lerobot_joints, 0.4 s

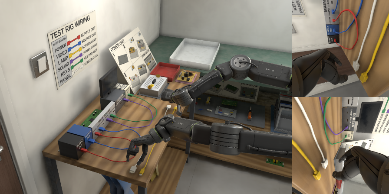R joints 96 12 -125 62 48 -76 52, 697 -212 53, 4 -76 -64, 100 0 6, 19, tips 13 17 104, 13 61 106, 5 37 62, -9 34 55, -18 33 49. L joints 97 20 -124 67 43 -73 51, 695 267 53, 5 77 -64, -100 1 -7, 19, tips 12 -17 104, 12 -61 105, 6 -37 62, -9 -34 56, -18 -33 50. Torso joints 632. Base. Camera 362 1007 851, 30 -79 -53, -93 -36 1
{"right_j1.pos": 96.2, "right_j2.pos": 11.8, "right_j3.pos": -124.7, "right_j4.pos": 62.1, "right_j5.pos": 47.7, "right_j6.pos": -75.6, "right_j7.pos": 51.8, "right_grip.pos": 24, "right_thumb_x.pos": 13.0, "right_thumb_y.pos": 17.4, "right_thumb_z.pos": 104.4, "right_index_x.pos": 12.9, "right_index_y.pos": 61.4, "right_index_z.pos": 105.6, "right_middle_x.pos": 5.3, "right_middle_y.pos": 36.6, "right_middle_z.pos": 62.3, "right_ring_x.pos": -8.7, "right_ring_y.pos": 33.6, "right_ring_z.pos": 55.4, "right_little_x.pos": -18.3, "right_little_y.pos": 33.5, "right_little_z.pos": 49.3, "left_j1.pos": 96.8, "left_j2.pos": 20.1, "left_j3.pos": -124.2, "left_j4.pos": 67.4, "left_j5.pos": 43.2, "left_j6.pos": -73.3, "left_j7.pos": 51.2, "left_grip.pos": 24, "left_thumb_x.pos": 12.0, "left_thumb_y.pos": -17.3, "left_thumb_z.pos": 104.2, "left_index_x.pos": 12.3, "left_index_y.pos": -61.4, "left_index_z.pos": 105.5, "left_middle_x.pos": 5.6, "left_middle_y.pos": -36.7, "left_middle_z.pos": 62.2, "left_ring_x.pos": -8.6, "left_ring_y.pos": -33.8, "left_ring_z.pos": 55.5, "left_little_x.pos": -18.2, "left_little_y.pos": -32.9, "left_little_z.pos": 50.2, "t1.pos": 632.0, "forward.pos": 0.0, "left.pos": 0.0, "turn_left.pos": 0.0}

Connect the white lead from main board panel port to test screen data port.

{"right_j1.pos": 90.6, "right_j2.pos": 9.6, "right_j3.pos": -125.0, "right_j4.pos": 56.8, "right_j5.pos": 45.2, "right_j6.pos": -74.1, "right_j7.pos": 54.1, "right_grip.pos": 24, "right_thumb_x.pos": 13.1, "right_thumb_y.pos": 17.2, "right_thumb_z.pos": 104.4, "right_index_x.pos": 12.8, "right_index_y.pos": 61.4, "right_index_z.pos": 105.6, "right_middle_x.pos": 5.1, "right_middle_y.pos": 36.7, "right_middle_z.pos": 61.9, "right_ring_x.pos": -8.8, "right_ring_y.pos": 33.5, "right_ring_z.pos": 55.3, "right_little_x.pos": -18.1, "right_little_y.pos": 33.5, "right_little_z.pos": 48.9, "left_j1.pos": 91.4, "left_j2.pos": 18.3, "left_j3.pos": -124.4, "left_j4.pos": 62.9, "left_j5.pos": 40.7, "left_j6.pos": -71.4, "left_j7.pos": 53.7, "left_grip.pos": 24, "left_thumb_x.pos": 12.1, "left_thumb_y.pos": -17.2, "left_thumb_z.pos": 104.2, "left_index_x.pos": 12.2, "left_index_y.pos": -61.6, "left_index_z.pos": 104.7, "left_middle_x.pos": 5.5, "left_middle_y.pos": -36.7, "left_middle_z.pos": 62.3, "left_ring_x.pos": -8.6, "left_ring_y.pos": -33.7, "left_ring_z.pos": 55.0, "left_little_x.pos": -18.0, "left_little_y.pos": -32.9, "left_little_z.pos": 50.3, "t1.pos": 632.1, "forward.pos": 0.0, "left.pos": 0.0, "turn_left.pos": 0.0}
